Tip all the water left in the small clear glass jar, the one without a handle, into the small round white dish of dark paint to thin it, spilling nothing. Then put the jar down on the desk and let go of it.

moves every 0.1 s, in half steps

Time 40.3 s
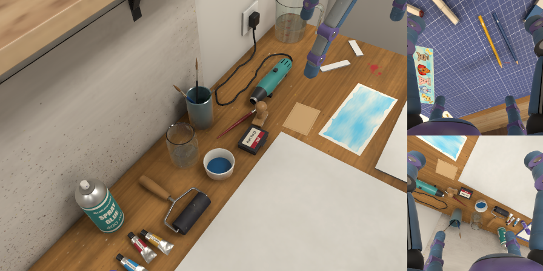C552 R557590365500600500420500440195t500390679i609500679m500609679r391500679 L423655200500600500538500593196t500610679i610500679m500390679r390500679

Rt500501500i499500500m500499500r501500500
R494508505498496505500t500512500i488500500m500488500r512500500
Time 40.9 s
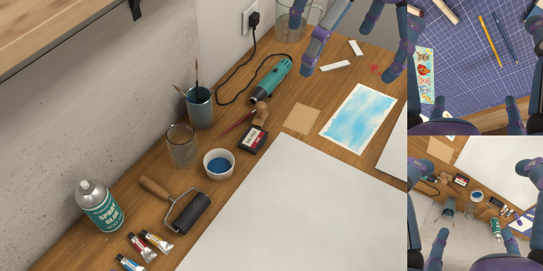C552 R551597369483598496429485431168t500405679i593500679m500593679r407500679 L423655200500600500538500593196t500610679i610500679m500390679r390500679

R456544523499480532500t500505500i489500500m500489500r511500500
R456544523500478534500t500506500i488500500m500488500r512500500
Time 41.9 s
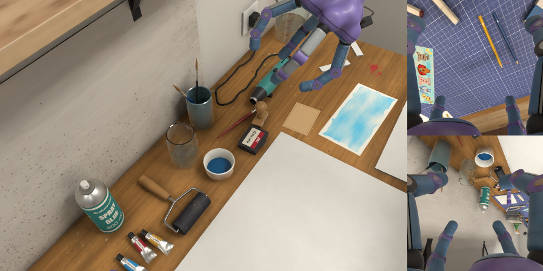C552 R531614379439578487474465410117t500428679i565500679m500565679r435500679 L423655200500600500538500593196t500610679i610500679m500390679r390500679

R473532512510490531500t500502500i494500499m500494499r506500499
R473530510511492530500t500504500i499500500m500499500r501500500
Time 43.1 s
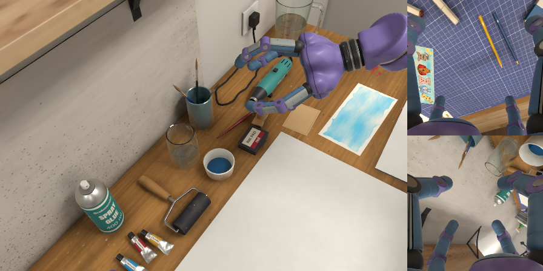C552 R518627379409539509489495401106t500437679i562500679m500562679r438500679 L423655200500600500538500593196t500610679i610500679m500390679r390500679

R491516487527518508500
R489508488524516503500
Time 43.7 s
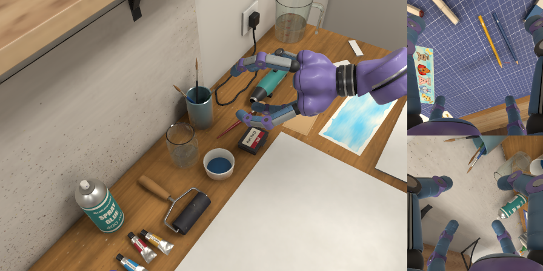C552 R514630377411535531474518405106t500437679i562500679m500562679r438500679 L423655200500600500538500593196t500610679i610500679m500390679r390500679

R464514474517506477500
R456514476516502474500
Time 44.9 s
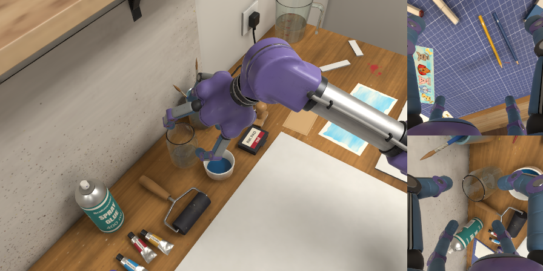C552 R485645368447580528511539409106t500437679i562500679m500562679r437500679 L423655200500600500538500593196t500610679i610500679m500390679r390500679

R485514497502498483500
R494506497
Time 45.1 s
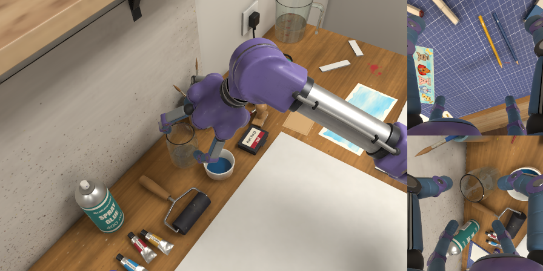C552 R483647368452583527515539409106t500437679i562500679m500562679r437500679 L423655200500600500538500593196t500610679i610500679m500390679r390500679

R500502500501502497500
hold
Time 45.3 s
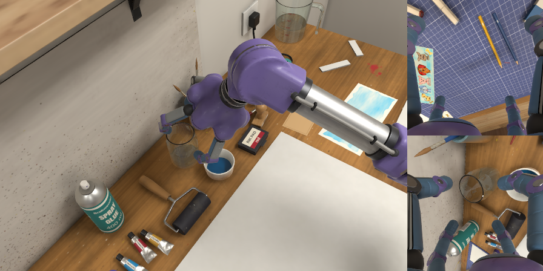C552 R483647368453584528515539409106t500437679i562500679m500562679r437500679 L423655200500600500538500593196t500610679i610500679m500390679r390500679

hold
R487510509
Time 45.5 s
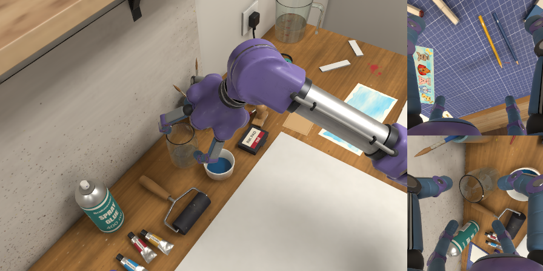C552 R483647368453584528515539409106t500437679i562500679m500562679r437500679 L423655200500600500538500593196t500610679i610500679m500390679r390500679

R472524519
R463542524
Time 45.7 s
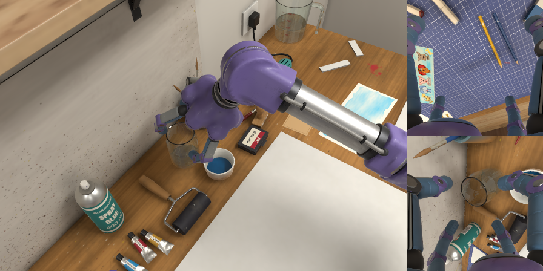C552 R479651370453584528515538409106t500437679i562500679m500562679r437500679 L423655200500600500538500593196t500610679i610500679m500390679r390500679

R465556523
R472568519
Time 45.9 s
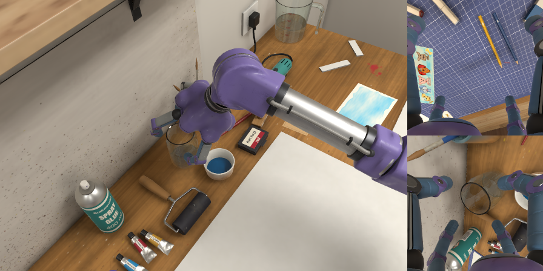C552 R476657373453584528515538409106t500437679i562500679m500562679r437500679 L423655200500600500538500593196t500610679i610500679m500390679r390500679

R480572513
R490566507
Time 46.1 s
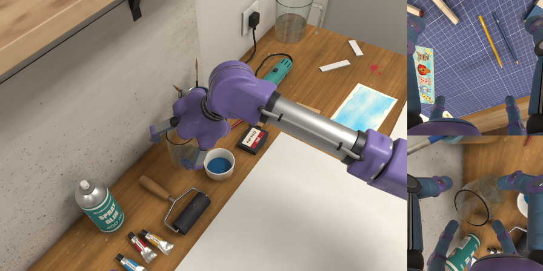C552 R474664374453584527515538409106t500437679i562500679m500562679r437500679 L423655200500600500538500593196t500610679i610500679m500390679r390500679

R495554503t500506500i494500500m500494500r506500500
R498540501t500512500i488500500m500488500r512500500
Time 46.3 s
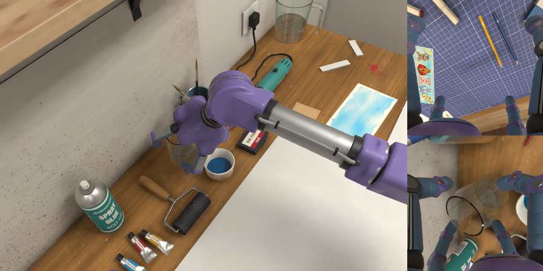C552 R473670374453584528515538409101t500440679i560500679m500560679r440500679 L423655200500600500538500593196t500610679i610500679m500390679r390500679

R500526500t500512500i488500500m500488500r512500500
R501512502t500512500i488500500m500488500r512500500
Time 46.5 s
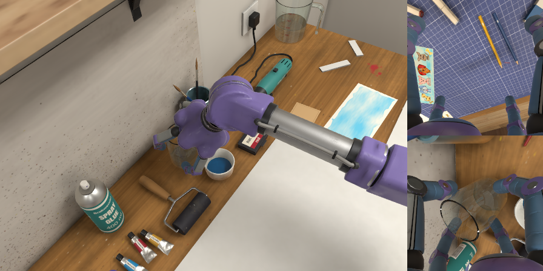C552 R473672374453584528515539409085t500448679i553500679m500552679r448500679 L423655200500600500538500593196t500610679i610500679m500390679r390500679

Rt500503499i493500498m500494498r506500498
Rt500511496i483500494m500483494r516500494
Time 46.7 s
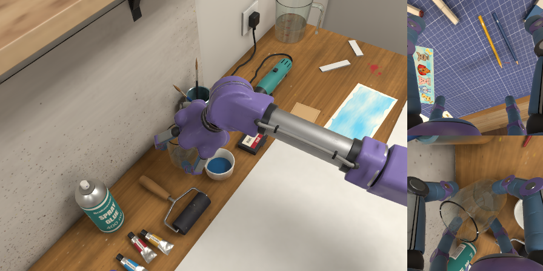C552 R474672374453584528515539409083t500449679i552500679m500551679r450500679 L423655200500600500538500593196t500610679i610500679m500390679r390500679

Rt500519492i471500488m500472488r527500488
Rt500520492i470501488m500471488r528500488
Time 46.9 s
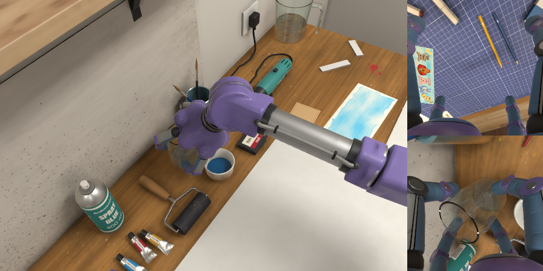C552 R473672374453584528515539409080t500450678i551499678m500550678r451500678 L423655200500600500538500593196t500610679i610500679m500390679r390500679

Rm501472489r527500490
R500500500r526499490
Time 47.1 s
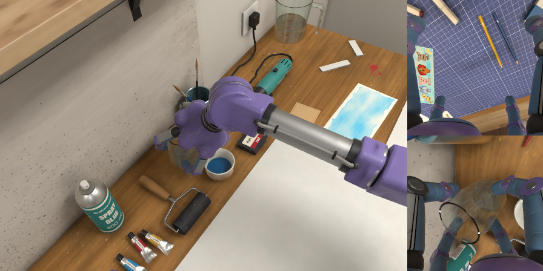C552 R473672374453584528515539409079t500451677i550500678m500550678r452501677 L423655200500600500538500593196t500610679i610500679m500390679r390500679

Rt500517494
hold
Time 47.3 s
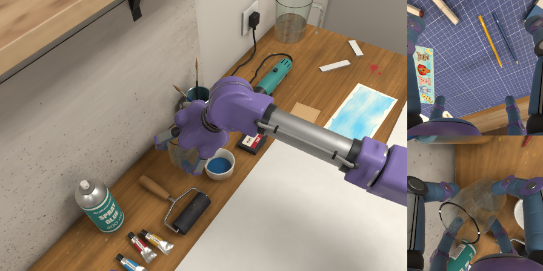C552 R473672374453584528515539409079t500451677i550499678m500549678r452501677 L423655200500600500538500593196t500610679i610500679m500390679r390500679

hold
R502486499
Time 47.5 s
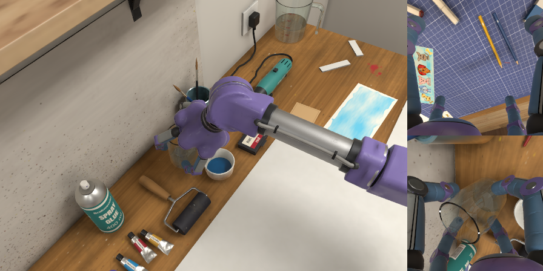C552 R474672374453584528515539409079t500451677i550500678m500550678r452501677 L423655200500600500538500593196t500610679i610500679m500390679r390500679

R504472498498502501500
R503460496494508501500
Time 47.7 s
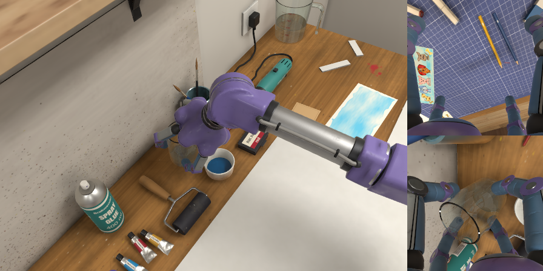C552 R474669374453584528513538408079t500451677i550500678m500550678r452501677 L423655200500600500538500593196t500610679i610500679m500390679r390500679

R503458494487516500500
R503464494480524501500
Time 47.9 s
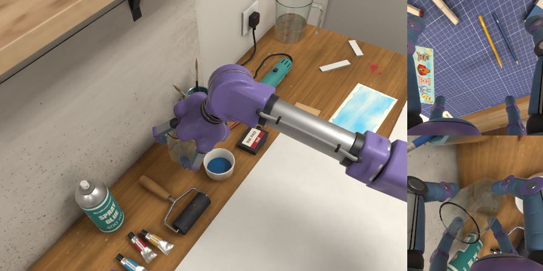C552 R474664373455585526507533406079t500451677i550500678m500550678r452501677 L423655200500600500538500593196t500610679i610500679m500390679r390500679

R503474494478528500500
R502482495475530500500
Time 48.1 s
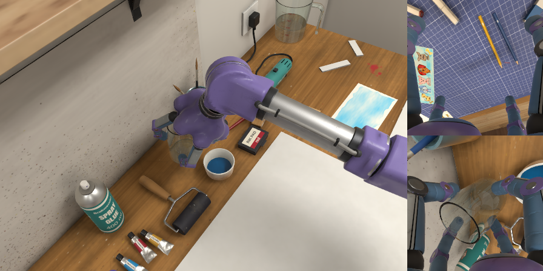C552 R475662372457587524496524403079t500451677i550500678m500550678r452501677 L423655200500600500538500593196t500610679i610500679m500390679r390500679

R500484496476530501500
R502486495478532500500
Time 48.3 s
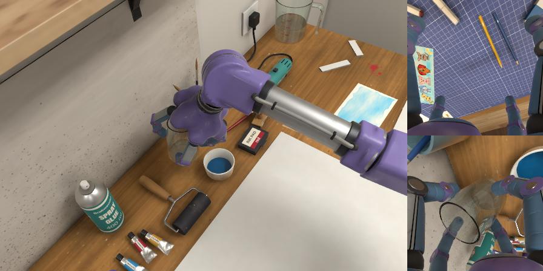C552 R475661372459589521485516402079t500451677i550500678m500550678r452501677 L423655200500600500538500593196t500610679i610500679m500390679r390500679

R503490494478530500500i471502489r526498491
R503490492478530500500
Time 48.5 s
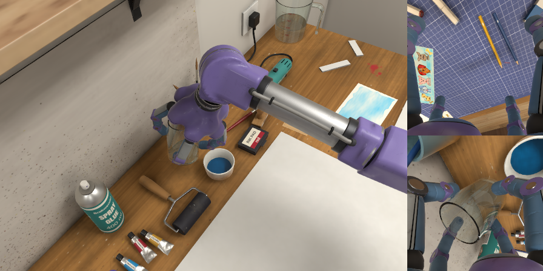C552 R475660371461590519477510403079t500451677i550500678m500550678r452501677 L423655200500600500538500593196t500610679i610500679m500390679r390500679

R503494492478530500500
R503494492479530502500
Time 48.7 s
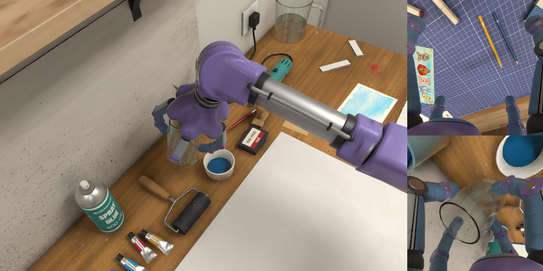C552 R476660370462591516466502406079t500451677i550500678m500549678r452500677 L423655200500600500538500593196t500610679i610500679m500390679r390500679

R504494491479530502500
R504494491478530500500m502472489
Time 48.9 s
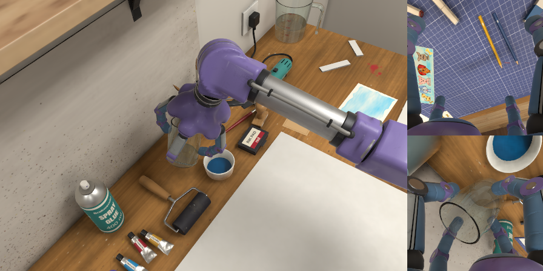C552 R476659369463592512453492412079t500451677i550500678m500549678r452500677 L423655200500600500538500593196t500610679i610500679m500390679r390500679

R502496490476530501500
R503498489477532503500
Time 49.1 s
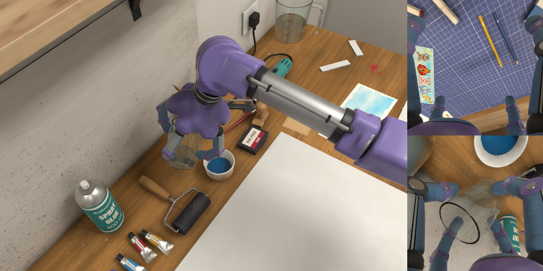C552 R476659368464593508443485419079t500451677i550500678m500549678r452500677 L423655200500600500538500593196t500610679i610500679m500390679r390500679

R506498490479532502500
R505498488479530502500
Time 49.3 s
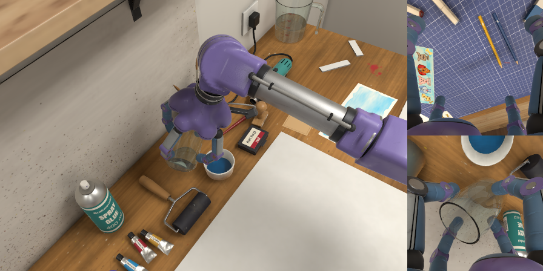C552 R477659366464593505434478428079t500451677i550500678m500549678r452500677 L423655200500600500538500593196t500610679i610500679m500390679r390500679

R502500487479530502500
R504502486479530502500
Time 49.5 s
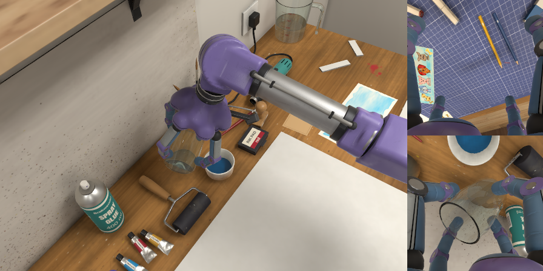C552 R477659365463593502427472438079t500451677i550500678m500549678r452500677 L423655200500600500538500593196t500610679i610500679m500390679r390500679

R504502486477530503500
R504502486477530503500
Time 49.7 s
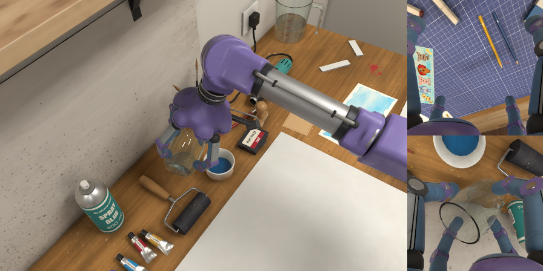C552 R478659363462592498421466449079t500451677i550500678m500549678r452500677 L423655200500600500538500593196t500610679i610500679m500390679r390500679

R506504486477530503500
R506504486479530502500
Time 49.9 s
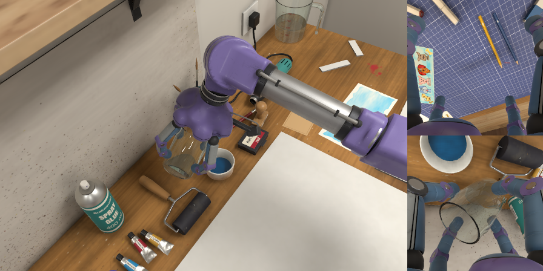C552 R478660361461592495416462461079t500451677i550500678m500549678r452500677 L423655200500600500538500593196t500610679i610500679m500390679r390500679

R507504487479530502500
R504504486477530503500i470503489m503472489r526497491
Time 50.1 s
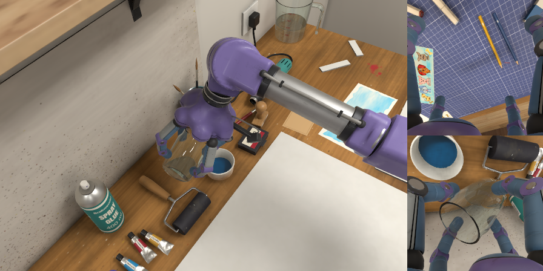C552 R479660360459591493413459474079t500451677i550500678m500549678r452500677 L423655200500600500538500593196t500610679i610500679m500390679r390500679

R507506487477530503500
R507508487479530502500
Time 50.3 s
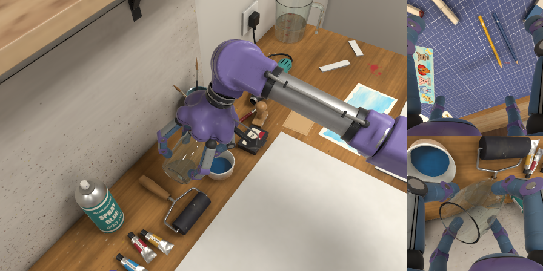C552 R479661359457590490411456488079t500451677i550500678m500549678r452500677 L423655200500600500538500593196t500610679i610500679m500390679r390500679

R506508486479530502500
R506508486479528502500
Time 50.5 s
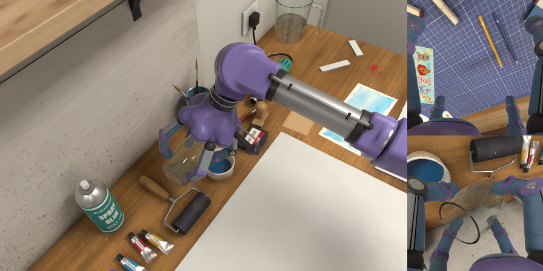C552 R480662357455589488411455501079t500451677i550500678m500549678r452500677 L423655200500600500538500593196t500610679i610500679m500390679r390500679

R508510489483524502500
R505506493488518502500
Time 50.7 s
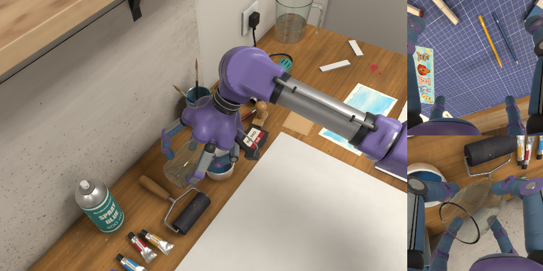C552 R480663356454588487411455511079t500451677i550500678m500549678r452500677 L423655200500600500538500593196t500610679i610500679m500390679r390500679

R504502495489512501500
R502502499494506501500
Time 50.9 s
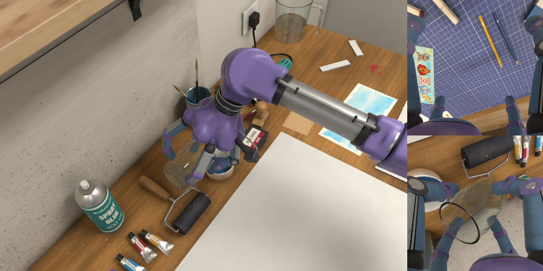C552 R481663355453587485412455517079t500451677i550500678m500549678r452500677 L423655200500600500538500593196t500610679i610500679m500390679r390500679

R500500500
hold
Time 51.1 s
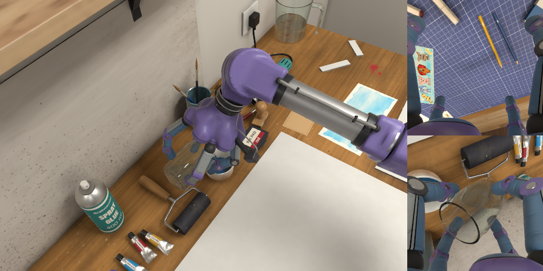C552 R481664355453587485412455517079t500451677i550500678m500549678r452500677 L423655200500600500538500593196t500610679i610500679m500390679r390500679

hold
hold
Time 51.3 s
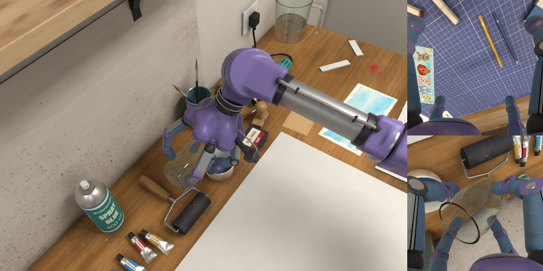C552 R481664355453587485412455517079t500451677i550500678m500549678r452500677 L423655200500600500538500593196t500610679i610500679m500390679r390500679

R501498502494504505500m504471489
R503498505486508512500
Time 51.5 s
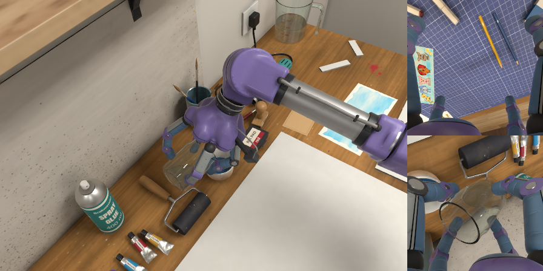C552 R481663355450585484414454520079t500451677i550500678m500549678r452500677 L423655200500600500538500593196t500610679i610500679m500390679r390500679

R506500508481510519500
R507500510478510523500
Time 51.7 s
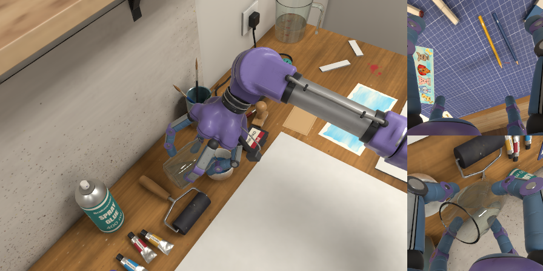C552 R481663356444580480418449526079t500451677i550500678m500549678r452500677 L423655200500600500538500593196t500610679i610500679m500390679r390500679

R509500509478510523500
R509498509480508522500
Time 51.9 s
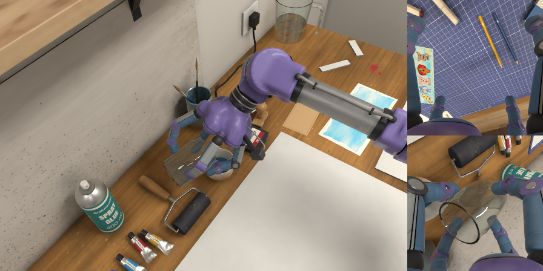C552 R482663357437574476423445533079t500451677i550500678m500549678r452500677 L423655200500600500538500593196t500610679i610500679m500390679r390500679

R507498505483506520500
R505498506487506518500
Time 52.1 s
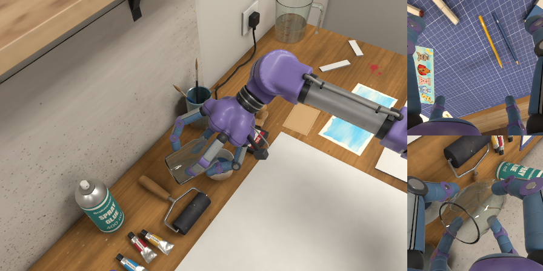C552 R482663357431568473428442538079t500451677i550500678m500549678r452500677 L423655200500600500538500593196t500610679i610500679m500390679r390500679

R505498504490504515500
R506498503490504512500
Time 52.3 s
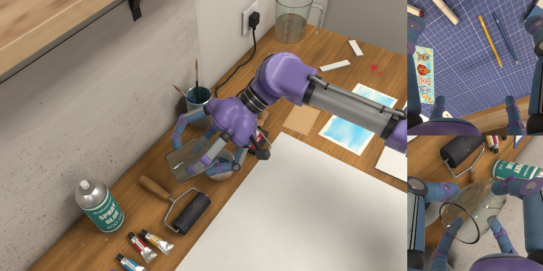C552 R482662358428563472431440541079t500451677i550500678m500549678r452500677 L423655200500600500538500593196t500610679i610500679m500390679r390500679

R506498503490502512500
R505498504492502511500
